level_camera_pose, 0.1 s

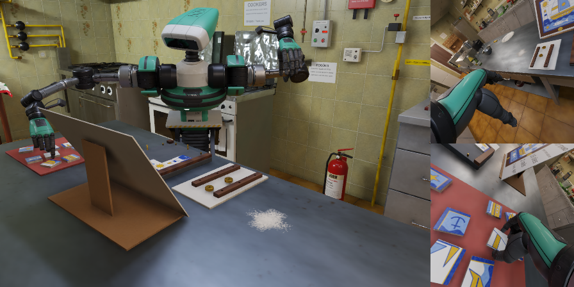R -634 444 1155, 1 100 -1, 60 -1 -80, 32, tips 15 12 124, 15 74 126, 6 43 74, -10 41 66, -21 39 59. L 264 161 1256, 1 99 -16, -3 16 99, 96, tips 15 12 123, 21 -106 124, 4 -106 125, -13 -107 122, -28 -104 102. Base. Camera 468, 0 34 94, 100 1 0
R342611539501600499560499420032t500500500i500500500m500500500r500500500l500500500 L566540564501599484497516599096t500500500i500500500m500500500r500500500l500500500 B500500500

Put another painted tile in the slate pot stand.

R341612539501600499560499420016t501514498i502487497m500500497r500500497l500500497
